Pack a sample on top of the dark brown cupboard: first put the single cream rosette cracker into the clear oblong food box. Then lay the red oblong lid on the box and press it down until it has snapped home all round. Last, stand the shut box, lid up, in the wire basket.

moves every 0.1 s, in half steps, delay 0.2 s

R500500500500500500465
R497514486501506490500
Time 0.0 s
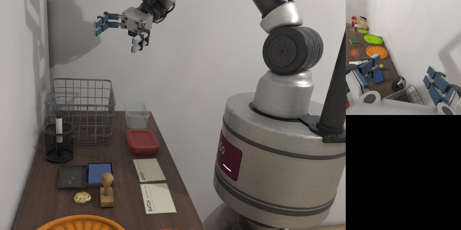C522 R457542487459533415409477535120e531470497

R495534465501514474500
R492552443500522460500
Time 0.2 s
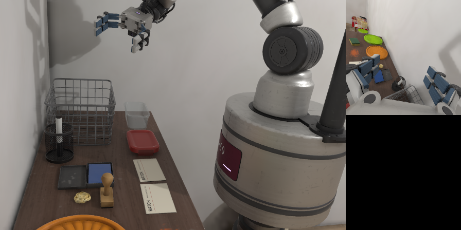C522 R457542487459533415409477535119e531470497

R489564431503528450500
R487572426507534446500
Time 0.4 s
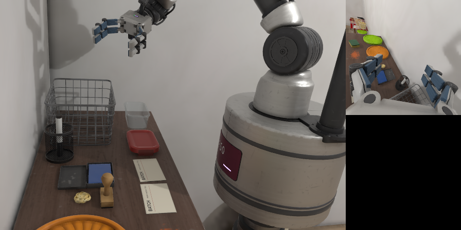C522 R457546483458538418409487541107e531469495

R487574424511538445500
R489574425515540447500
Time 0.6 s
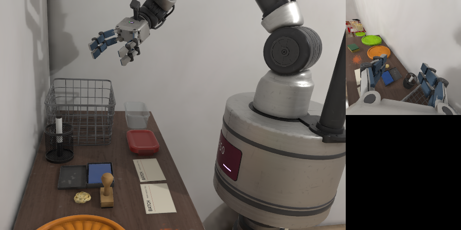C522 R455553475457547423414504550089e530467491

R488576422519542452500
R488578420522544456500
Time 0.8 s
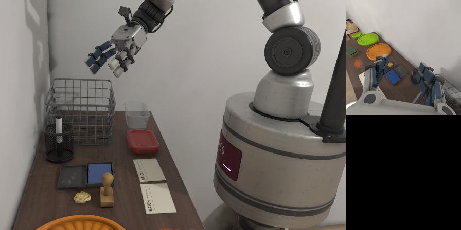C522 R454561467457558431424518562085e529464484

R488582416524548458500
R486584416527548467500
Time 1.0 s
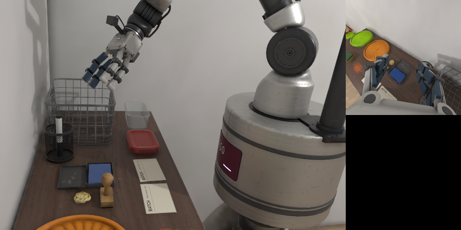C522 R453569459459570442438525574085e528462477

R486586414529548475500
R486584414528546483500
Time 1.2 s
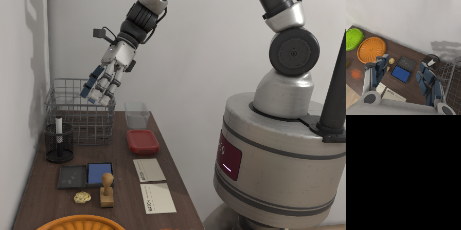C522 R451578450461581456455526586085e526461469

R486582414527544491500
R486574422524536496500
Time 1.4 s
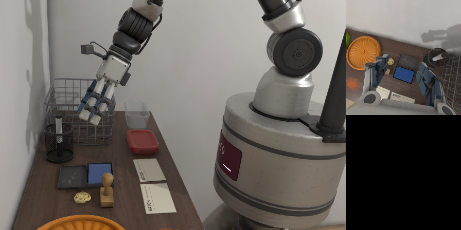C522 R450587441462588471473519594085e522463460

R489566431520528502500
R487548446516520506500
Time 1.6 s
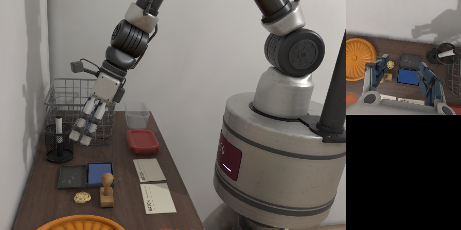C522 R449596433461591486488510599085e518466450

R492534461509512507500
R492518475504506504500
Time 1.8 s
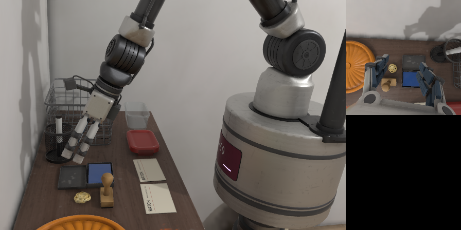C522 R448602426460591496497503600085e514471440

R497508490
hold
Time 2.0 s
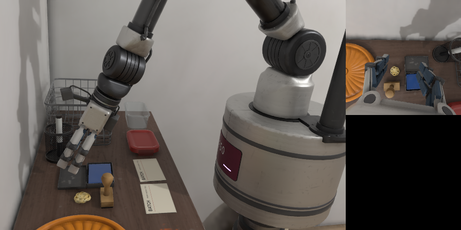C522 R447605423457590500501500600085e512474435

R500500502500500500500
hold
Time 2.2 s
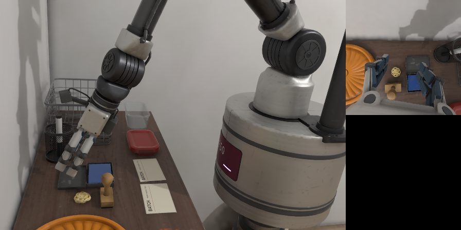C522 R447606422457590500501500600085e512475433

hold
hold
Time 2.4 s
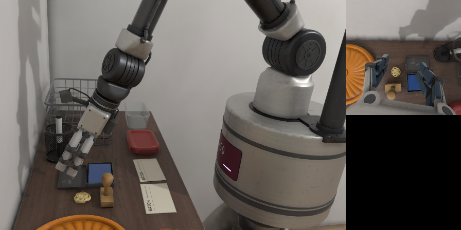C522 R447606422457590501501500600085e512475433

R507516493500500500477
R514536485
R518554482
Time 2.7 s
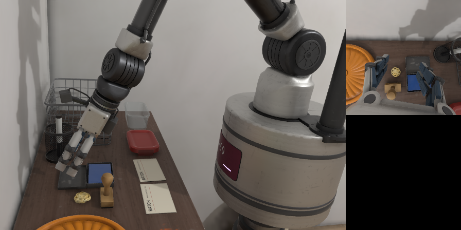C522 R447606422457590501501500600085e512475434

R516558481
R513554487
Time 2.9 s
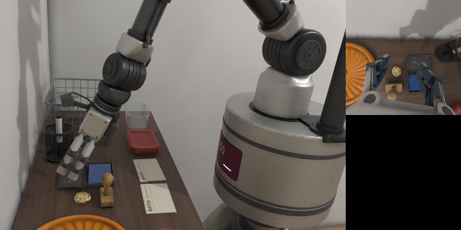C522 R448608421457590501501500600082e510478432

R507544493
R502526496
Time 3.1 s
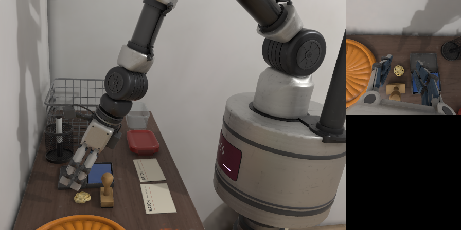C522 R450615419457590501501500600063e508482429

hold
hold
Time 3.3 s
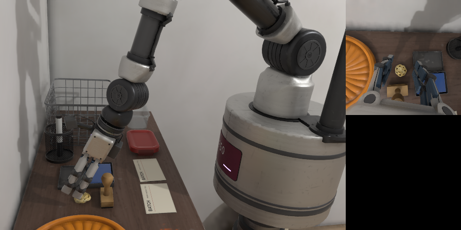C522 R451619418457590501501500600062e506485428

hold
hold
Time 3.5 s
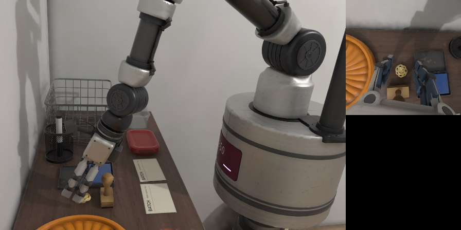C522 R451622418457590501501500600062e505487427

R502508500
R502516500500500500490
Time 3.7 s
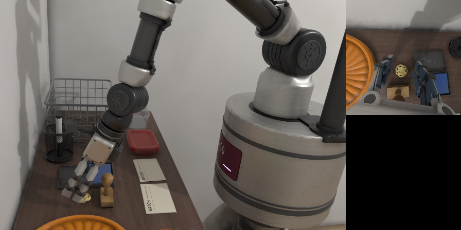C522 R451621418457590501501500600062e505486427

R500518500
R500516500
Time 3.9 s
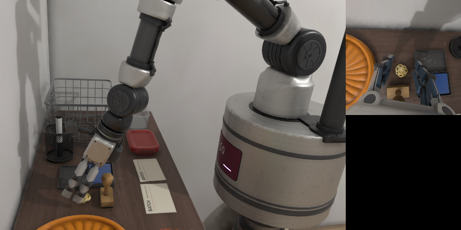C522 R451622418457590501501500600062e505487427

hold
hold
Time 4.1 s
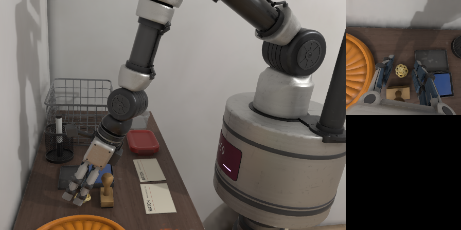C522 R451624418457590501501500600055e504488427

hold
R500500500500500500485
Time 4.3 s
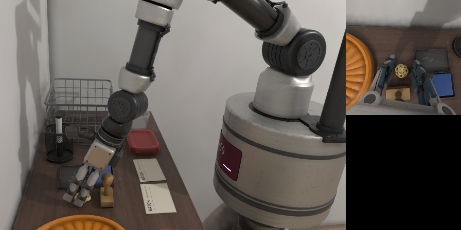C522 R451625418457590501501500600052e504489427

hold
hold
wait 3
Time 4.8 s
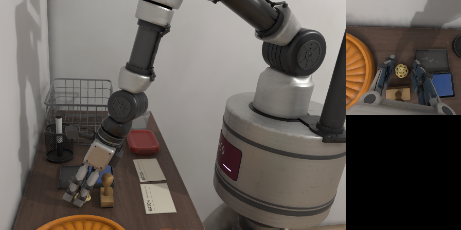C522 R451625418457590501501500600052e504489427

hold
hold
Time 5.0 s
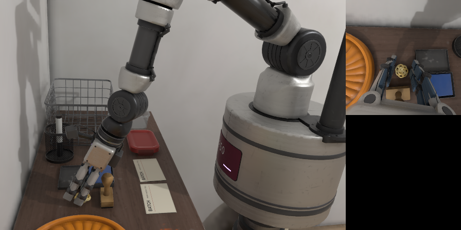C522 R451625418457590501501500600041e504489427

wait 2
R500468500500500504500
R500434502497500506500
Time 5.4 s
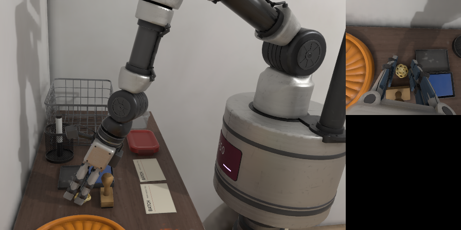C522 R451625418457590501501500600039e504489427

R503406512497498508500
R509402529499496506500
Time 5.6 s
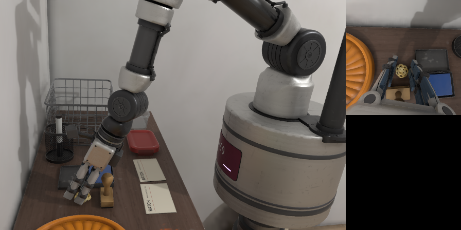C522 R451623418456590501501500600039e505488427

R519414556502494502500
R530436581505494494500
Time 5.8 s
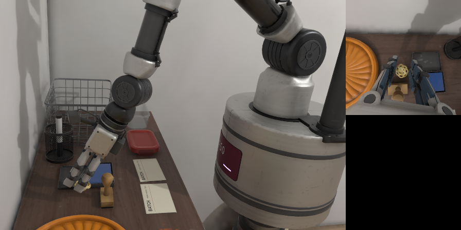C522 R451613419454589499501501600039e509480430

R536464600507496489500
R538484606507498487500
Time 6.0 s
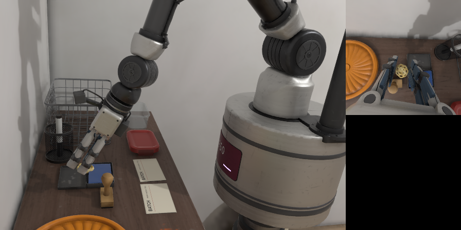C522 R453604423453588499499501600039e515472434

R539496610507498487500
R541498615505498486500
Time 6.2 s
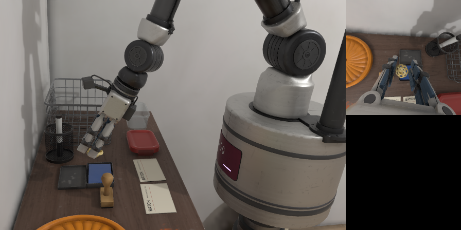C522 R456599434456590500497499600039e518467441

R543498615505498486500
R543500615505500486500
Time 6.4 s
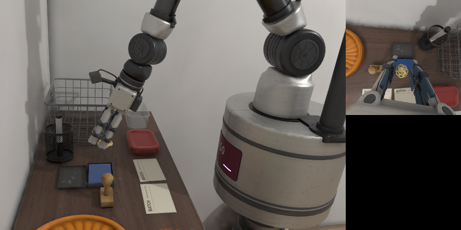C522 R460598445460592501496497600039e520464448

R543500615503500486500
R541502613503500488500
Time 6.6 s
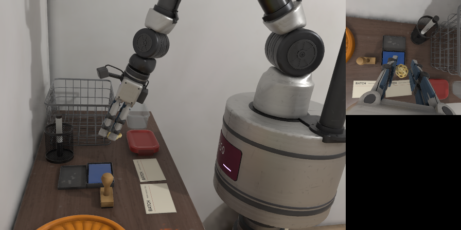C522 R464597456464593502495496600039e522463454

R537504616503498490500
R533506616501498492500
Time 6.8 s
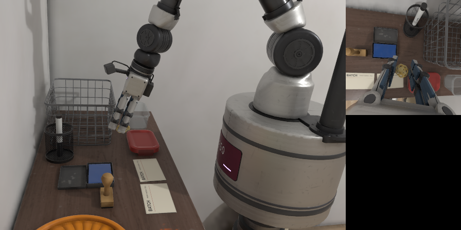C522 R468597467469595503495495600039e524462461

R529506617501498494500
R522506619503498494500
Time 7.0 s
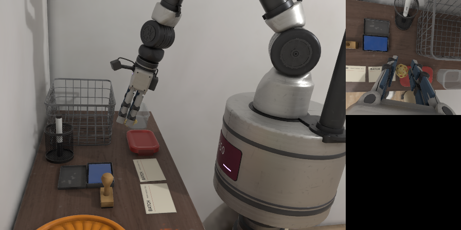C522 R472596479472596504494494600039e525461467

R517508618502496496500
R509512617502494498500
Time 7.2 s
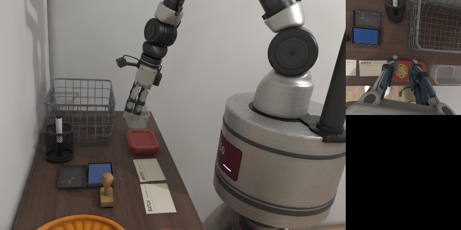C522 R475597491474597503493495600039e527462474

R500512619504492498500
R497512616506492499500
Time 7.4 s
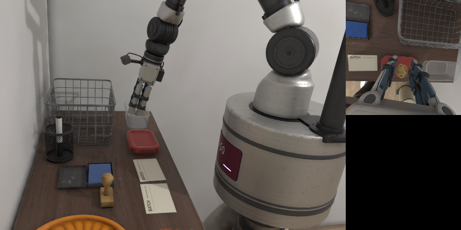C522 R477597503475597503491495599038e528464481

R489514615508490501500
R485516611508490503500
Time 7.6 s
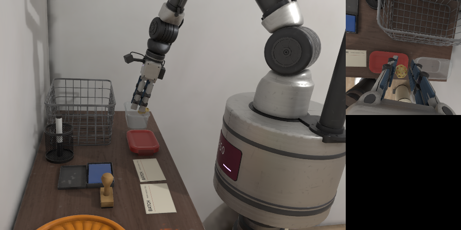C522 R477598515476597503488494599038e528467488

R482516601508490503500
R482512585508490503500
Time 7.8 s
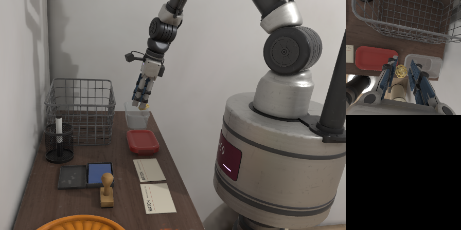C522 R476599524476597504486492599038e528470494

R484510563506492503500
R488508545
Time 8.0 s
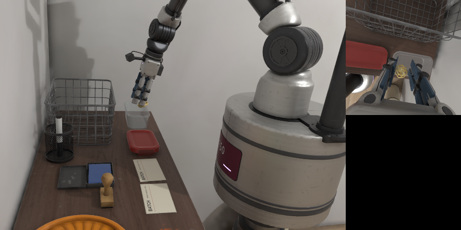C522 R474601538475597506481489598038e527475500

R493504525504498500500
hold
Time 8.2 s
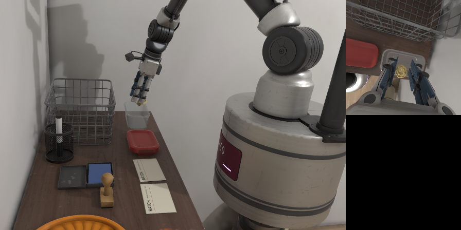C522 R472603545474596506478488597038e527478503

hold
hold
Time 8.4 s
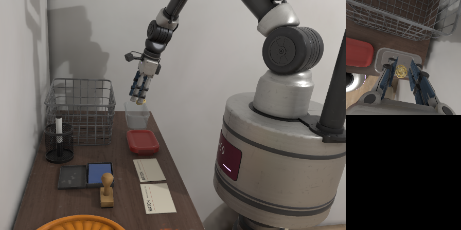C522 R472603548473596507477487596038e526480505

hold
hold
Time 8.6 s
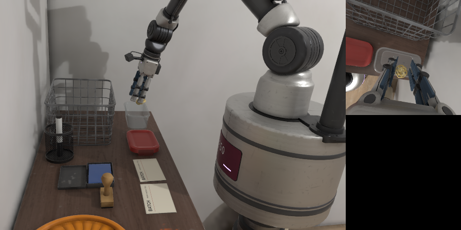C522 R472603548473596508477486596038e526480505

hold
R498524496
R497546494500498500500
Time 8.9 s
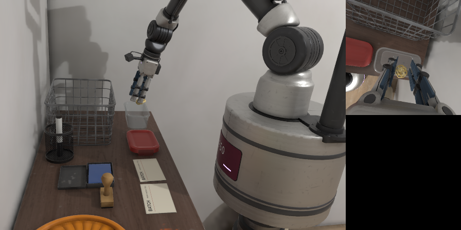C522 R472603548473596508477486596038e526480505

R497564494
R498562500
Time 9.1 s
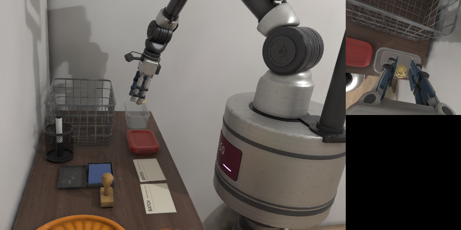C522 R471603548473596508477486596038e526480505

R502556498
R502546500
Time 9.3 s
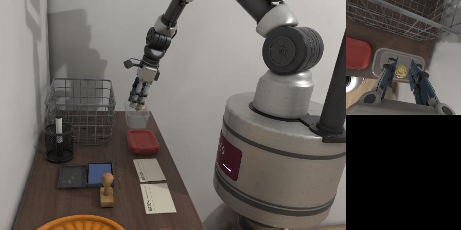C522 R471611547473596508476486596038e524484507

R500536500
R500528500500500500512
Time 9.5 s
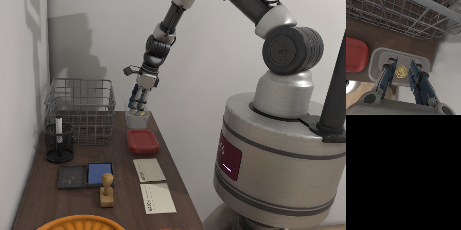C522 R471617547473596507476486596038e522489508

R500516500
hold
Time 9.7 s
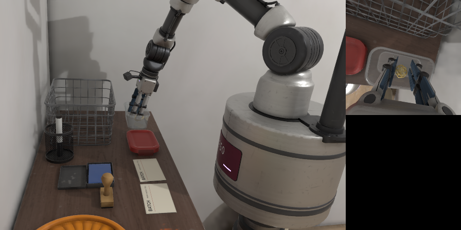C522 R471621547473596508476486596038e521491510

hold
hold
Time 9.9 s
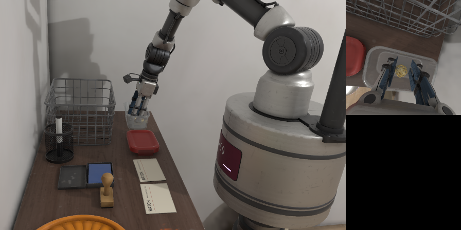C522 R471623547474596507476486596042e520493510

hold
R500464498502500504500
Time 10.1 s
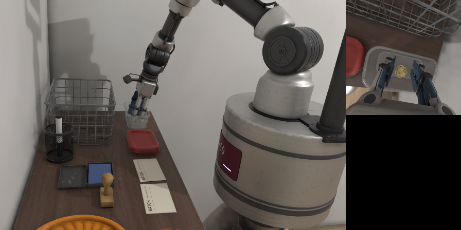C522 R471623547473596507476486596050e520493510

R500428496503502506500
R504410484503518508500
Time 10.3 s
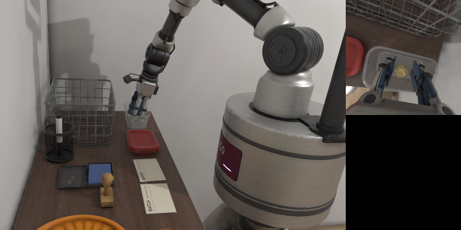C522 R471623547473596507476486596050e520493510

R507422467499536510540
R509448451495552512540
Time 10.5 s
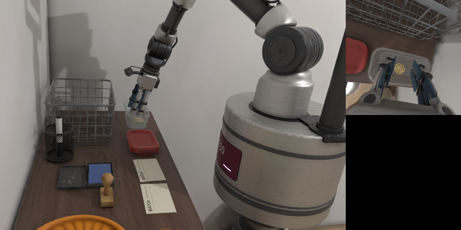C522 R471613547470595510479484596050e523487508

R512476443491560509540
R513496453491552507540
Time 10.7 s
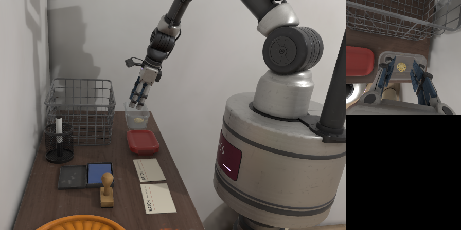C522 R472606543468594514494484598052e525479503

R507504469493538505540
R506506477494528503540
